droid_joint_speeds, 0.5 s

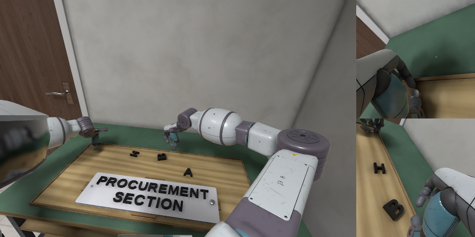R joints 116 51 -103 96 84 -44 14, 800 -199 120, 0 1 -100, 82 57 0, 9, tips 24 37 134, 26 79 136, 9 54 93. L joints 101 42 -94 80 49 -64 73, 899 285 13, 0 1 -100, -93 -37 0, 11, tips 24 -36 133, 26 -81 135, 9 -54 93. Torso joints 498. Base. Camera 28 -204 689, 89 -4 -46, -2 -100 5

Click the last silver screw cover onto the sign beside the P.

[0.00, 0.00, 0.00, 0.00, 0.00, 0.00, 0.00, 0.92, 0.000, 0.000, 0.000, 0.000, 0.000, 0.000, 0.000, 0.000, 0.000, 0.00, 0.00, 0.00, 0.00, 0.00, 0.00, 0.00, 0.96, 0.000, -0.005, 0.000, 0.001, 0.008, 0.000, 0.000, 0.000, 0.000, 0.000, 0.000, 0.000, 0.000]
